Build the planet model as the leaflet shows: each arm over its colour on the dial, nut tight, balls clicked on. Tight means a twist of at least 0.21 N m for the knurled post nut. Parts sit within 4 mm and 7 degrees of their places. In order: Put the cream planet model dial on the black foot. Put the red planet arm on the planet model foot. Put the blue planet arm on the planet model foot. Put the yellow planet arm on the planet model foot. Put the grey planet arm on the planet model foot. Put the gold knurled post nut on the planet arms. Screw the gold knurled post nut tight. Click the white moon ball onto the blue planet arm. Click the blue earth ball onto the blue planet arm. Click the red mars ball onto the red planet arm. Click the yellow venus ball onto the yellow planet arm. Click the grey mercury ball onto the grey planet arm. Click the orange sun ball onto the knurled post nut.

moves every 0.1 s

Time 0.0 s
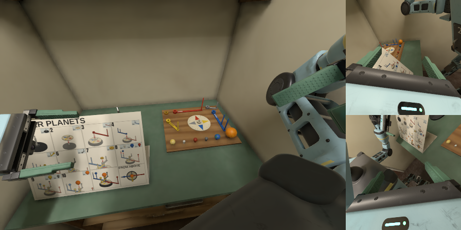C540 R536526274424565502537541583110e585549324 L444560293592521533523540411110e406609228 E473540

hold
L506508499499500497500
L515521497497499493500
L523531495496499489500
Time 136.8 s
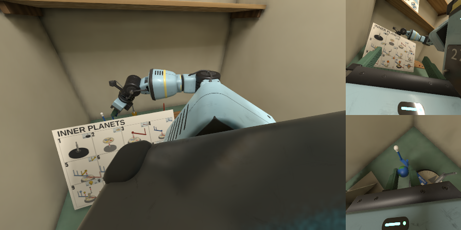C537 R423599378435575512519500598027e536555368 L455597236501471596598483493110e525632161 E420537

R485500510
R482500511
R483501510
R488502508
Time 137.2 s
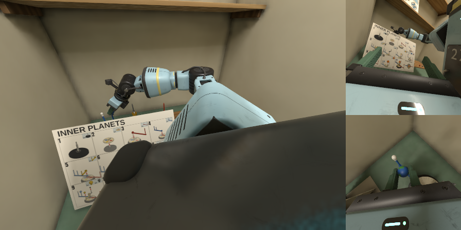C537 R416599382436575512519501598027e528551369 L455597236501471596598482493110e525632161 E420537

R494504504
R498507502
R500509500
R500510500
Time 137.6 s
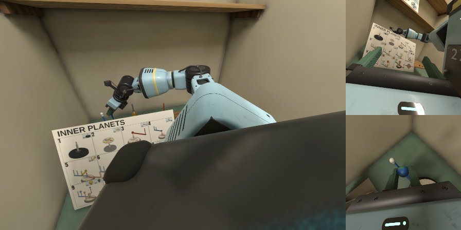C537 R414601384435575512519500598027e526551369 L455597236501471596598483493110e525632161 E420537

R501513500
R501514500500500499500
hold
hold
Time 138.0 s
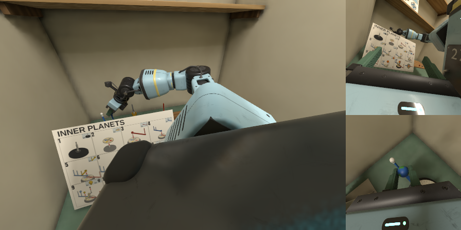C537 R413601384434574513519500598027e526551369 L455597236501471596598483493110e525632162 E420537

R501509500
R500505500
R500502500
R500498500
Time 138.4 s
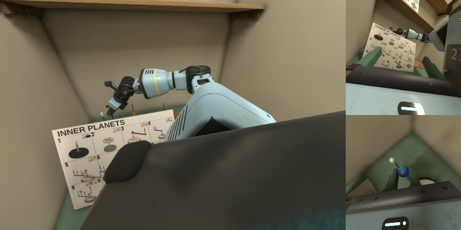C537 R414601384435574513519500598027e526551369 L455597236501471596598482493110e525632161 E420537

hold
hold
hold
R500499500
R500500500500500500521
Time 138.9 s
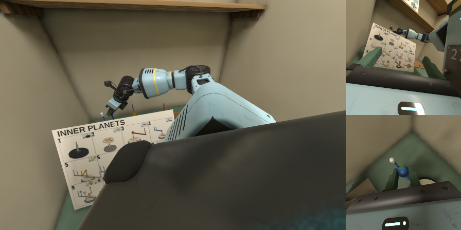C537 R414601383435575513519500598027e526551369 L455596236501471596598483493110e525632161 E420537

hold
hold
hold
R502499500
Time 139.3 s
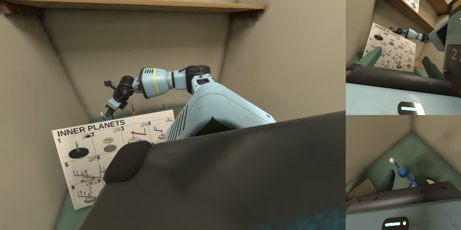C537 R414601383435575513519500598048e526551369 L455597236501471596598483493110e525632161 E420537

R513492499
R526485499500502500500
R538485506500505500500
R546490514499507500492e542522492
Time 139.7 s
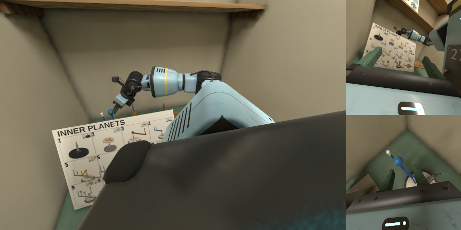C537 R427595385436575516524500597048e536556368 L455597236502471596598483493110e525632162 E420537

R549494519499509500500e541522489
R550497520500510500500e538519487
R550498520500511499500e538521484
R551498518500511499500e536520482
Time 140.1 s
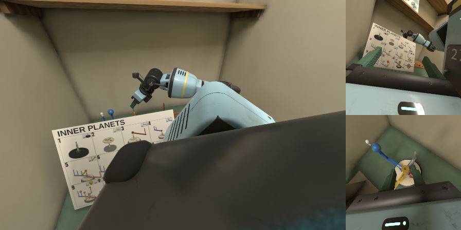C537 R448594394439575525539500592040e554565362 L455597236502471596598483493110e525632161 E420537

R551499516500512500500
R552501514500512500500
R552499512500512500500
R553500509500512499500
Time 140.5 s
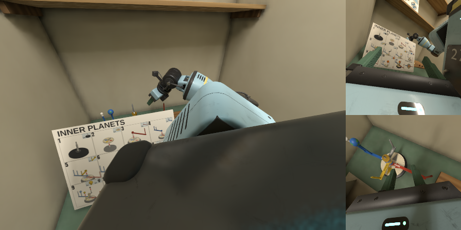C537 R471594400444575536555500584040e569573352 L455596236502471596598483493110e525632161 E420537

R553500506500513499500e530511473
R553500503500513500500e530507471
R554500500500513500500
R554500497500512500500
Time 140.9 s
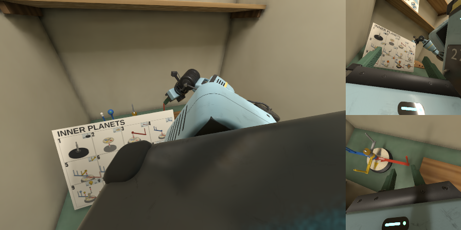C537 R495594401452575546570500572040e582578339 L455597236502471596598482493110e525632161 E420537

R553500494500512500500
R553500491500512499500
R552501489500513500500
R551503486500512500500
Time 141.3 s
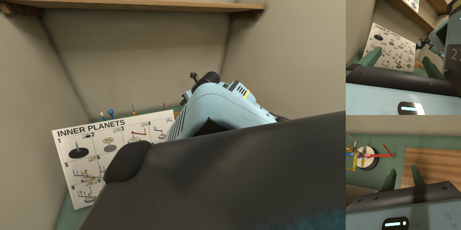C537 R518594397462575554582500557040e592582322 L455597236502471596598483493110e525632161 E420537

R550507483500512500500
R549510481499511500500
R546515479499511500500
R543520478500510499500
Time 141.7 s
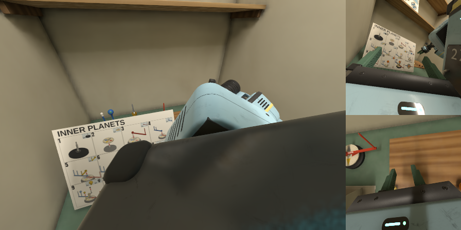C537 R539600389471575560590501543040e598586301 L455597236502471596598483493110e525632161 E420537

R539527478500509499500
R534535480500508500500
R525542484500506500500
R517546489500504500500
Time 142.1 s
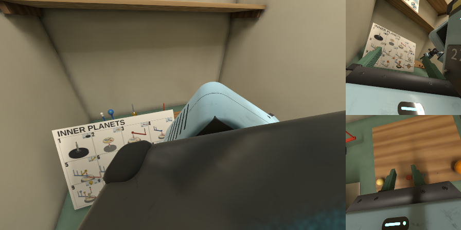C537 R552616381478575563594500533040e596593280 L455597236501471596598483493110e525632162 E420537

R509541494
R503531497
R500517499
hold
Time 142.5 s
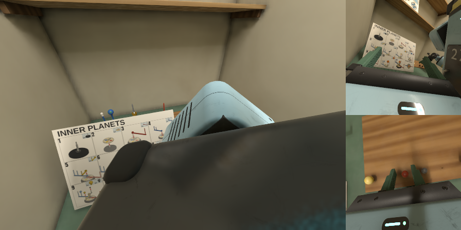C537 R554627380479575563595500532040e592599274 L455597236501471596598483493110e525632161 E420537

hold
hold
hold
R500509500
R500519499
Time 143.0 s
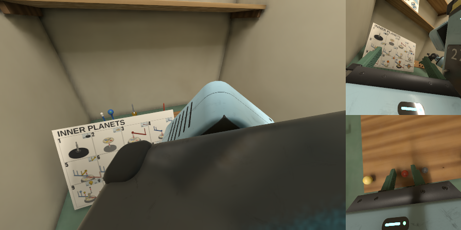C537 R554629380479575563595500532040e591599274 L455597236501471596598483493110e525632161 E420537

R500522499
R500520499499500499500
R500512499
R500504500500500500500
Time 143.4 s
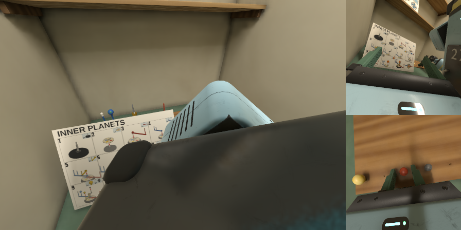C537 R554636380479575563595500532040e589602272 L455597236501471596598483493110e525632161 E420537

hold
R500500500500500500460
hold
hold
